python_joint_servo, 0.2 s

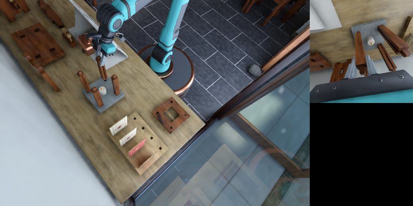R joints -27 -13 109 -2 60 5, 552 247 209, 37 16 -91, -39 92 0, 26. Camera 561 812 919, -25 -35 -90, -93 34 12
arm.servo_j([-0.479, -0.231, 1.910, -0.035, 1.046, 0.086])
arm.gripper.move(0.026)

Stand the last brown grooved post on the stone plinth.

arm.servo_j([-0.481, -0.229, 1.909, -0.036, 1.045, 0.088])
arm.gripper.move(0.000)
